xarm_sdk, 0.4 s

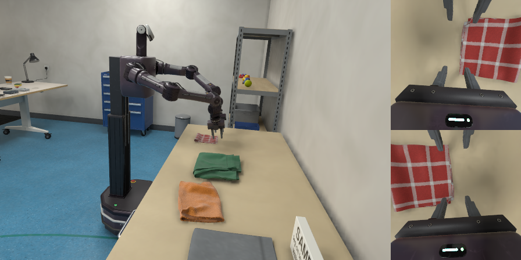R 628 -112 849, 17 23 -96, 98 -1 17, 44. L 633 15 853, 16 -24 -96, -99 0 -17, 41. Base. Camera 668 -1842 1417, -11 95 -29, 99 13 6
right.set_servo_cartesian([627.9, -111.5, 849.3, 169.8, -13.2, 91.8])
right.set_gripper_position(342)
left.set_servo_cartesian([633.1, 14.8, 853.4, -169.9, -13.7, -92.7])
left.set_gripper_position(321)
base.move(0.0, 0.0, 0.0)

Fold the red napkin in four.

right.set_servo_cartesian([629.9, -115.3, 868.4, 165.9, -13.1, 92.7])
left.set_servo_cartesian([634.9, 18.5, 872.4, -165.5, -13.6, -93.8])
left.set_gripper_position(344)
base.move(-0.1, 0.0, 0.0)
